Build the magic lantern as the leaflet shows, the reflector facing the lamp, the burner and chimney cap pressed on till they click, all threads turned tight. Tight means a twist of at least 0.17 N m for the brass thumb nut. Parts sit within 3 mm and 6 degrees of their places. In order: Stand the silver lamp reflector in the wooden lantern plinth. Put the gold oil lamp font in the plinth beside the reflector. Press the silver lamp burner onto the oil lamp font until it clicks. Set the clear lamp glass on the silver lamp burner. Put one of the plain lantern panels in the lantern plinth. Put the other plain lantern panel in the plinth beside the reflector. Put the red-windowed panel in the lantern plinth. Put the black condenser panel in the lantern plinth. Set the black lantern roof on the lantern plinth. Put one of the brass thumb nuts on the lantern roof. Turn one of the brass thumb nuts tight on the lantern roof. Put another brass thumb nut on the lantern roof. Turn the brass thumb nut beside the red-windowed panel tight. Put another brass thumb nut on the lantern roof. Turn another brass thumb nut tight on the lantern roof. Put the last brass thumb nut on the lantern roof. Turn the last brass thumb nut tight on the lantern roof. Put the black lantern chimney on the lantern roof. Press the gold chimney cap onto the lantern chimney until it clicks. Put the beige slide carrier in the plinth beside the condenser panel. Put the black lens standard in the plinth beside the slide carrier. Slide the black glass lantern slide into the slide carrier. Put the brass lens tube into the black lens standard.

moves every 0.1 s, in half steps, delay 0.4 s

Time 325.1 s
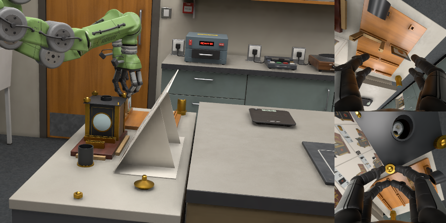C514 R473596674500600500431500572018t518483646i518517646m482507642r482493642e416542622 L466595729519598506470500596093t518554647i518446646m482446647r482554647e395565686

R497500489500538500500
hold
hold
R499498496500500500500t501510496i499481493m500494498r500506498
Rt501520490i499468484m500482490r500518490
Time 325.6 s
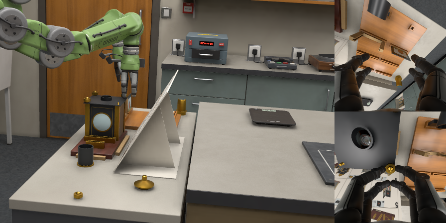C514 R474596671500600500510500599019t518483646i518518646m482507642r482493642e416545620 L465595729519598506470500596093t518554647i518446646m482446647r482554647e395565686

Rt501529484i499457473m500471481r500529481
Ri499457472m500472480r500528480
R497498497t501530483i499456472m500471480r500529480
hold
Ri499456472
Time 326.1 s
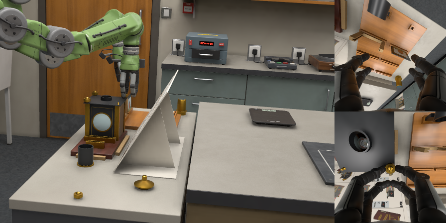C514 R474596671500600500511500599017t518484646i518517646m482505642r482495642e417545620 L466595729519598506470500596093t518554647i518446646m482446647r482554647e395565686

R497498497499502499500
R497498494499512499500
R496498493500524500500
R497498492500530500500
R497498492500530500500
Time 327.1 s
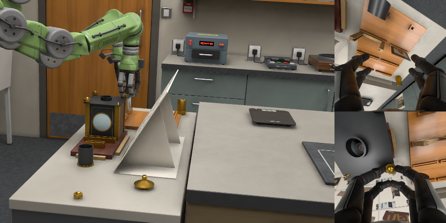C514 R474596670500600500536500593017t518485646i518517646m482505641r482495641e416546619 L466595729519598506470500596093t518554647i518446646m482446647r482554647e395565686

hold
R493498499
R493498499500502500500
R492498497500510500500
R492498497500518500500
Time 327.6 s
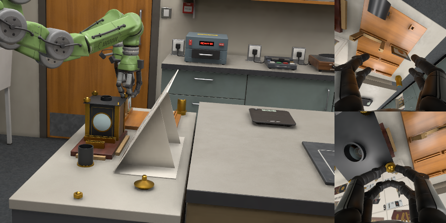C514 R474596669500600500544500590016t519485646i518517646m482505641r482495641e416547619 L466595729519598506470500596093t518554647i518446646m482446647r482554647e395565686

R492498497501522501500
R492498497501520501500
hold
hold
R496498499500500500500
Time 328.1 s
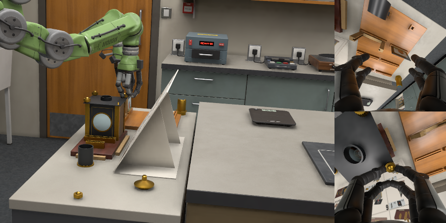C514 R474596668500600500552500585016t519485646i518516646m482505641r482495641e416548619 L466595729519598506470500596093t518554647i518446646m482446647r482554647e395565686

hold
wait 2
Rt500528485i500459473m500472481r500528481
Rt500514494i500478490m500486492r500515492
Rt501500500i500499500m500501500r500499500
Rt500499500i500501500m500502500r500498500
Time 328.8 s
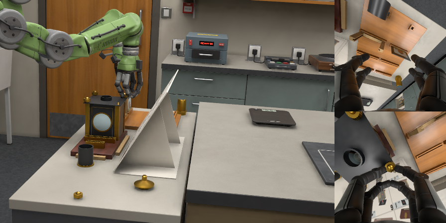C514 R474596668500600500558500582017t518484646i518517646m482506642r482495642e416548619 L466595729519598506470500596093t518554647i518446646m482446647r482554647e395565686

Rt500499500i500501500m500502500r500497500
Rt500499500i500501500m500502500r500498500
Rt500498500i500502500m500503500r500497500
Rt500495500i500504500m500510503r500490503
Rt500495500i500504500m500511503r500488503
Rt500497500i500502500m500510503r500489503
Rm500506502r500494502
hold
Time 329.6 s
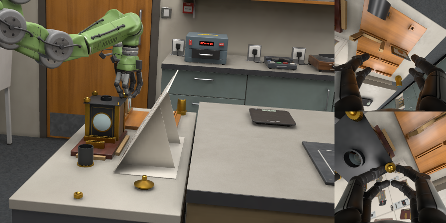C514 R474596668500600500558500582024t518481646i518520646m482510642r482490642e416548619 L466595729519598506470500596093t518554647i518446646m482446647r482554647e395565687

Rm500502501r500498501
hold
hold
R496498499i500501500m500501500r500499500
R494498500
R494498500500498500500m500501500
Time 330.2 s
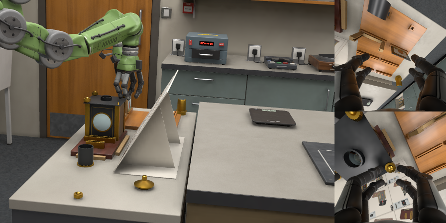C514 R474596668500600500558500582030t518477646i518523646m482522646r482477646e416548619 L466595729519598506470500596093t518554647i518446646m482446647r482554647e395565686

R496498499500492500500
R499496501500476500500
R500496503500456500500
R501494507500432500500
R500492511500414500500
R499494513501406499500
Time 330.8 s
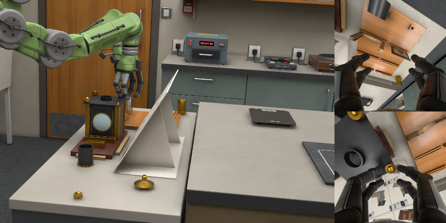C514 R474596669500600500550500586031t518477646i518524647m482523646r482477646e416547619 L466595729519598506470500596093t518554647i518446646m482446647r482554647e395565686

R496500513500406500500
R494504508500420500500
R493502507500438500500
R493500501500460500500
R496498499501480499500t500502500i500497500m500498500r500502500
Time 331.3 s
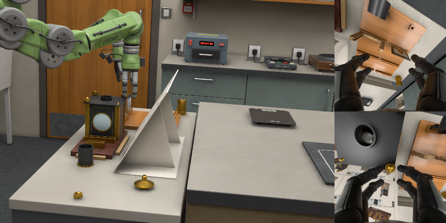C514 R474596672500600500474500597031t518477646i518524647m482523646r482477646e417543621 L466595729519598506470500596093t518554647i518446646m482446647r482554647e395565686

R497498497t500507500i500492500m500492500r500508500
R497498497500498500500i500494500m500495500r500506500
Rt500503499i500494498m500494498r500506498
Rt500504498i500490496m500492497r500508497
Rt500506497i500487495m500490496r500510496
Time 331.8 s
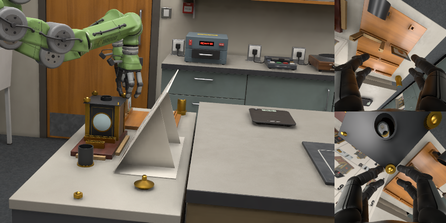C514 R473596674500600500444500583026t518479646i518521647m482521646r482479647e416542622 L466595729519598506470500596093t518554647i518446646m482446647r482554647e395565686

Ri500489496
Rt500508498i500487496m500494498r500506498
hold
hold
R499496496
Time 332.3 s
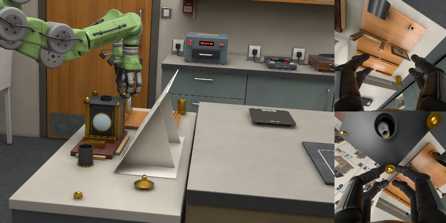C514 R473596674500600500443500582020t518483645i518518646m482509643r482492643e416542622 L466595729519598506470500596093t518554647i518446646m482446647r482554647e395565686

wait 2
Rt500510496i500481493m500494498r500506498
Rt500520491i500468484m500482490r500518490
Rt501528484i500457473m500471480r500529480
Rt501528484m500471480
Rt500530483i500455472m500470480r500530480
hold
Rt499529484
R500496497500502500500
R501496496500514500500
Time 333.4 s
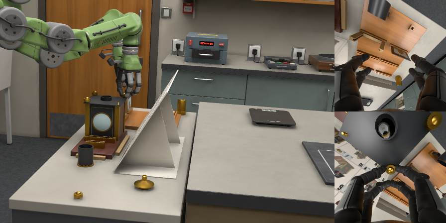C514 R473596673500600500443500582016t519485645i518518646m482505642r482495642e416542622 L465595729519598506470500596093t518554647i518446646m482446647r482554647e395565686

R503496494501528499500
R501496493501534499500
R501496493500532500500
R501496496499520499500
hold
hold
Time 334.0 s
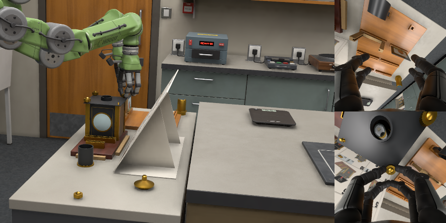C514 R473596673500600500458500591016t518485645i518517646m482505642r482495642e416543621 L465595729519598506470500596093t518554647i518446646m482446647r482554647e395565686

hold
R499498499500500500500
hold
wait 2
Rt501522489i500465481m500477486r500523486
Rt500508497i500487496m500491496r500509496
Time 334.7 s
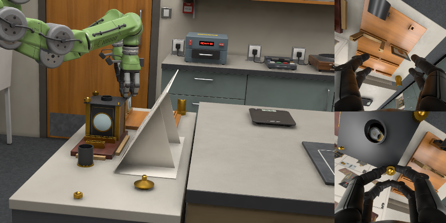C514 R474596672500600500465500594017t517485645i518517646m482505642r482495642e416543621 L465595729519598506470500596093t518554647i518446646m482446647r482554647e395565687

Rt500499500i500500501m500501500r500499500
Rt500499500i500501500m500502500r500498500
R497500497t500499499i500501499m500502499r500498499
Rt500499500i500501499m500502500r500498500
Rt500495500i500504499m500507501r500493501
Rt501494501i500504500m500511503r500489503
Rt501496501i500503500m500512503r500488503
Ri500500501m500508503r500492503
Rm500505502r500495502
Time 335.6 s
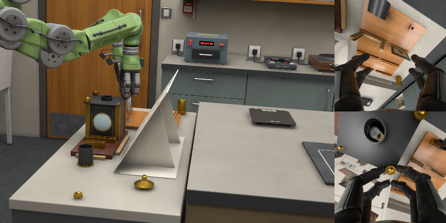C514 R474596672500600499466500594024t517481646i518521646m482510642r482490643e416543621 L466595729519598506470500596093t518554647i518446646m482446647r482554647e395565686

Ri500499500
hold
Rm500501500r500499500
hold
hold
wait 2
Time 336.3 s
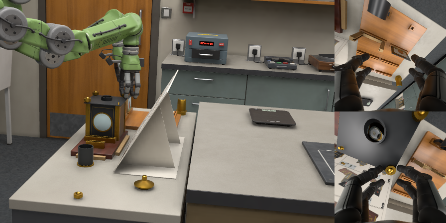C514 R474596672500600500466500594030t518477647i518523647m482523646r482477647e416543621 L466595729519598506470500596093t518554647i518446646m482446647r482554647e395565686

R496498499500502500500
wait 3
R500496497
R503496500t500503500i500497500m500498500r500503500
Rt500508500i500492500m500492500r500508500
Rt500501500i500498500m500498500r500502500
Rt500505499i500492498m500492498r500508498
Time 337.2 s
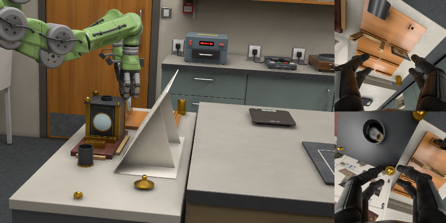C514 R474596673500600499467500594030t518477647i518523647m482523646r482477647e416543621 L466595729519598506470500596093t518554647i518446646m482446647r482554647e395565686

Rt500508497i500489496m500489496r500511496
Rt500509496i500487495m500488495r500512495
Rt500510497i500486495m500491497r500509497
hold
R497496497
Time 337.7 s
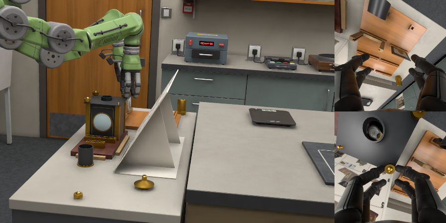C514 R474596673500600499467500594019t518482646i518517646m482513645r482487645e417542622 L466595729519598506470500596093t518554647i518446646m482446647r482554647e395565686

hold
hold
Rt500517493i500475489m500487494r500513494
Rt500527486i500462478m500474484r500526484
Rt500531482i500457472m500470479r500530478
Rt500532482i500456472m500469479r500531478
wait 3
R499496496501514499500
R499496493501528499500
R499496493500534500500
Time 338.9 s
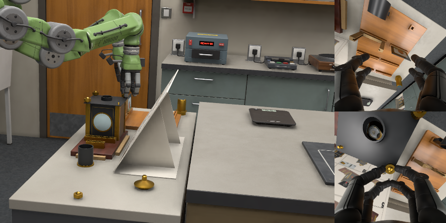C514 R474596673500600499467500594016t518484646i518516646m482505642r482495642e417542622 L466595729519598506470500596093t518554647i518446646m482446647r482554647e395565686

R499498493500532500500
R497496494500520500500
R499496496
hold
hold
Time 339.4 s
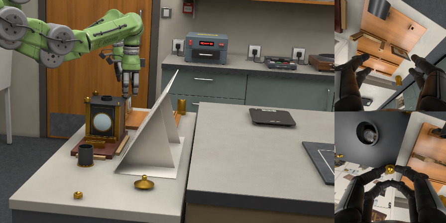C514 R474596672500600500489500599016t517484646i518516646m482505642r482495642e417544621 L465595729519598506470500596093t518554647i518446646m482446647r482554647e395565686

R499496496500512500500
R499496493500522500500
R499496493500524500500
R499498493500522500500
R497496494500514500500
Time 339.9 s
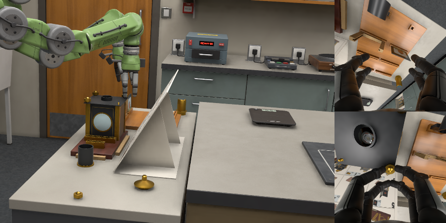C514 R474596672500600500495500600016t517484646i518516646m482505642r482495642e417544621 L465595729519598506470500596093t518554647i518446646m482446647r482554647e395565686

R499496496
hold
hold
R497498494500512500500
R499498493500522500500
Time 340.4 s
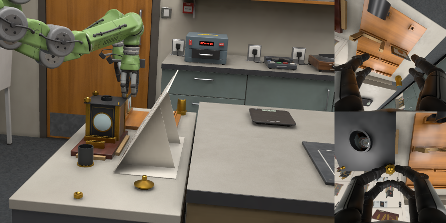C514 R475596671500600500509500600016t517484646i518517646m482505642r482495642e417544621 L466595729519598506470500596093t518554647i518446646m482446647r482554647e395565686

R499496493500524500500i499456472
R499496493501522499500i499456472
R497498494501516499500i498456472
R499498496500508500500i498456472
R494498497i498456471
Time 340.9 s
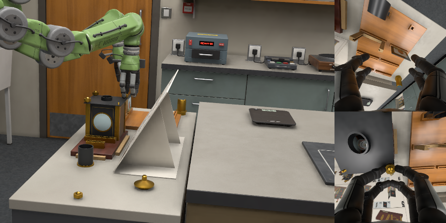C514 R474596670500600500520500598017t517484646i518517646m482505642r482495642e417545620 L466595729519598506470500596093t518554647i518446646m482446647r482554647e395565686

Ri498456471
Rt501527485i498459475m500473482r500527482
Rt501530483i498456471m500470479r500530479
Rt501525487i498463479m500475484r500525484
Rt500510496i499484494m500490495r500511495
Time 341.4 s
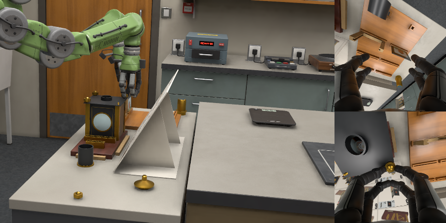C514 R475596670500600500527500596015t518485646i518516646m482505642r482495642e417545620 L466595729519598506470500596093t518554647i518446646m482446647r482554647e395565686

Rt499500500i500500501m500500501r500500501
Rt500499500i500501500m500501500r500499500
Rt500499499i500501499m500501499r500499499
Rt500498499i500501499m500501499r500499499
Rt500495499i500503499m500506500r500494500
Rt500494501i500505500m500511503r500489503
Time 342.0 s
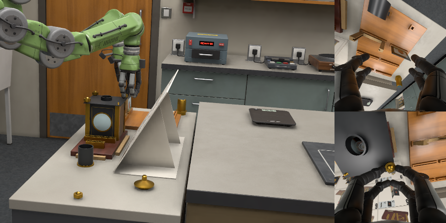C514 R475596670500600500527500596020t518483647i518519647m482507643r482493644e417545620 L466595729519598506470500596093t518554647i518446646m482446647r482554647e395565686

Rt501497501i500504500m500512503r500488503
Ri500501501m500509503r500491503
Rm500506501r500494501
Ri500499500m500503501
hold
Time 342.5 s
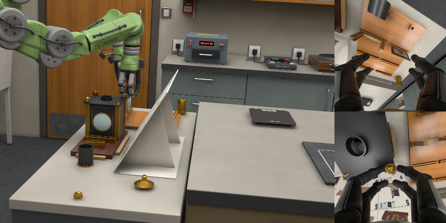C514 R475596670500600500527500596031t518477646i518523646m482517645r482483645e417545620 L466595729519598506470500596093t518554647i518446646m482446647r482554647e395565686

hold
R497486497m500501500r500499501
R497476497t500503500i500497500m500498500r500501501
R497468497t500505500i500495500m500495500r500504500
R496466493t500505500i500495500r500505500
R494470477t500505500i500495500m500495500r500505500
